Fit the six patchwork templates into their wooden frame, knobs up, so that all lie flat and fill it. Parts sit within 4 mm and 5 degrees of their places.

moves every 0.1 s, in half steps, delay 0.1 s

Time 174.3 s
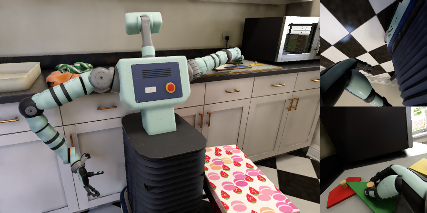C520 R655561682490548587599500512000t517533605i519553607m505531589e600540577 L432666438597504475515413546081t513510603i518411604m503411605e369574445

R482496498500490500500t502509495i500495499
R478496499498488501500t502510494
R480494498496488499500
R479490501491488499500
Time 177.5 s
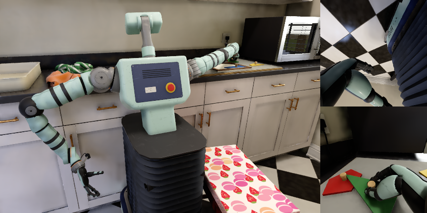C520 R644561684476568570595500532000t516534604i520553607m505531589e596539581 L432666438597504475515413546081t513510603i518411604m503411605e369574445

R473490497496476499500
R477492493497478499500
R481494494499482498500
R487494492499490498500
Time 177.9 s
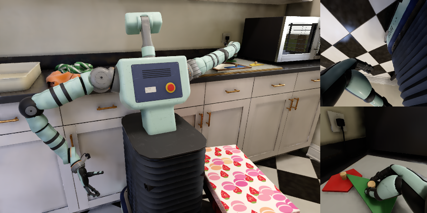C520 R639560683466570563587500548000t516534604i520553607m505531589e596539581 L432666438597504475515413546081t513510603i518411604m503411605e369574445

R492494494498494501500
hold
hold
R499496496
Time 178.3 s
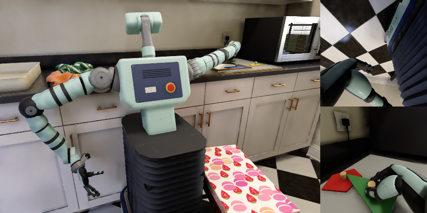C520 R637560683463570561585500552000t516534604i520553607m505531589e596539581 L432666438597504475515413546081t513510603i518411604m503411605e369574445

hold
hold
R496496499503500501500
R489496504503498501500
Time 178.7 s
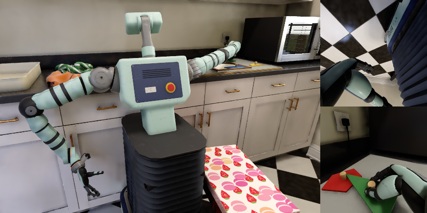C520 R637560683463570561585500552000t516534604i520553607m505531589e596539580 L432666438597504475515413546081t513510603i518411604m503411605e369574445

R481496507504492501500
R473498507505488502500
R470496504503484503500
R466494501503482501500
